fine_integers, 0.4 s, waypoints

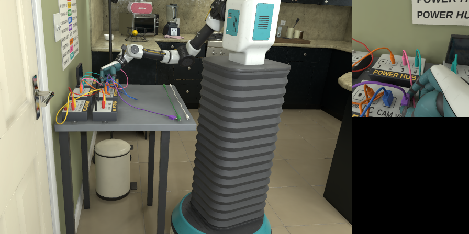R 543 -370 916, 21 59 -78, 93 -36 -1, 6, tips 16 31 124, 15 61 126, 7 45 63, -11 43 55, -22 42 50. Base. Camera 943 1206 1338, -43 -84 -34, -90 44 6
54330,-37002,91637,-21834,-14940,-7572,624,1599,3147,12423,1547,6070,12569,683,4471,6251,-1052,4338,5529,-2199,4179,5035,0,0,0

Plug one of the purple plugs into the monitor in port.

54379,-36892,91334,-21881,-14729,-7433,0,1888,6314,11095,2240,2775,10967,679,4480,6255,-1077,4371,5512,-2133,4133,5111,2,8,2
